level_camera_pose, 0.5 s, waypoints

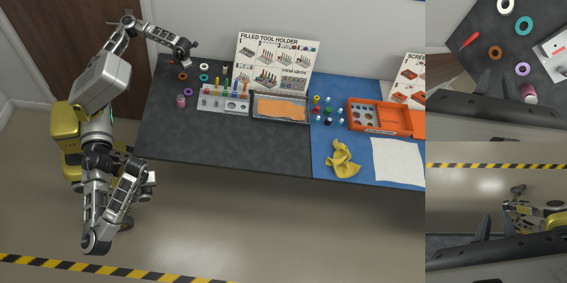R -203 1205 458, 0 100 0, -99 0 -13, 25. L -87 1242 1148, -8 96 27, 53 27 -81, 28. Base. Camera 1387, 5 87 49, 100 -6 0
R449801365500600500401500487025 L478810537492596527553527419028 B500500500

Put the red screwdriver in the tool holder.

L474813543495600508587508452028
